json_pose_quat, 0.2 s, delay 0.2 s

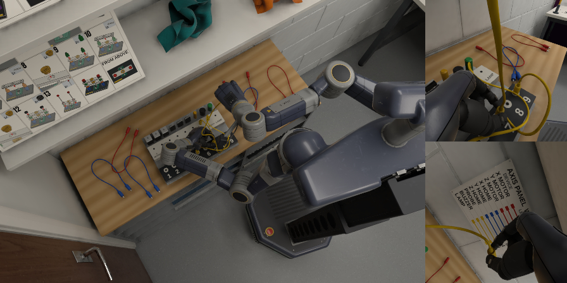R 366 330 388, 44 -25 -86, 84 46 29, 2, tips 16 35 124, 17 58 126, 6 45 63, -10 43 56, -22 42 51. L 329 391 70, -26 -61 -75, -92 40 0, 1, tips 17 -35 125, 16 -58 125, 7 -45 62, -10 -43 56, -22 -41 51. Base. Camera -116 538 1444, 31 -10 -95, -30 -96 1
{"right": {"position": [0.366, 0.330, 0.388], "rotation": [0.261, 0.519, 0.814, 0.011], "gripper": 0.002, "thumb": [0.016, 0.035, 0.124], "index": [0.017, 0.058, 0.126], "middle": [0.006, 0.045, 0.063], "ring": [-0.010, 0.043, 0.056], "little": [-0.022, 0.042, 0.051]}, "left": {"position": [0.329, 0.391, 0.070], "rotation": [0.297, 0.513, -0.781, 0.195], "gripper": 0.001, "thumb": [0.017, -0.035, 0.125], "index": [0.016, -0.058, 0.125], "middle": [0.007, -0.045, 0.062], "ring": [-0.010, -0.043, 0.056], "little": [-0.022, -0.041, 0.051]}, "base": [0.000, 0.000, 0.000]}

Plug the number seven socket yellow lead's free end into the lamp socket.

{"right": {"position": [0.366, 0.331, 0.388], "gripper": 0.000, "thumb": [0.018, 0.052, 0.117], "index": [0.019, 0.042, 0.119]}, "left": {"position": [0.328, 0.392, 0.066], "rotation": [0.298, 0.513, -0.781, 0.194], "gripper": 0.000, "thumb": [0.018, -0.058, 0.116], "index": [0.020, -0.036, 0.116], "middle": [0.007, -0.044, 0.063], "ring": [-0.011, -0.043, 0.055], "little": [-0.021, -0.041, 0.051]}}
